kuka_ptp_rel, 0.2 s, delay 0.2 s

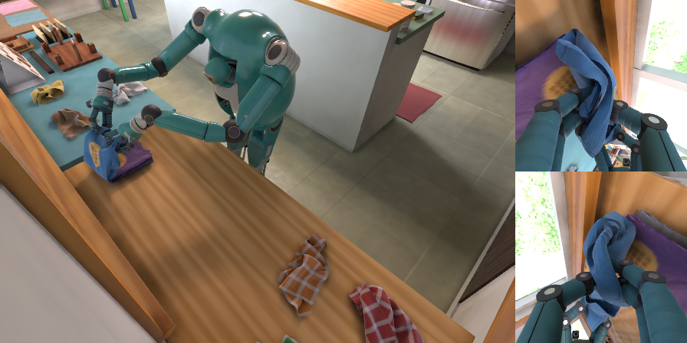R joints 42 34 -11 86 -121 61 -11, 641 -185 940, 62 52 -59, -55 -24 -80, 0, tips 0 -5 141, 12 11 146, -12 7 145. L joints 58 14 -34 78 -148 56 20, 639 -70 941, 63 -51 -59, 55 -24 80, 1, tips 0 7 142, 12 -13 146, -12 -9 145. Torso joints 487. Base. Camera 820 959 1761, -46 -49 -74, -73 68 0

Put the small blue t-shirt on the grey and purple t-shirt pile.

R: PTP_REL {A1 -2.79, A2 0.46, A3 0.08, A4 1.52, A5 2.13, A6 -1.63, A7 -4.42}
L: PTP_REL {A1 -2.22, A2 1.06, A3 -1.25, A4 2.24, A5 0.59, A6 -1.77, A7 -2.23}
L: GRIP(0.0)
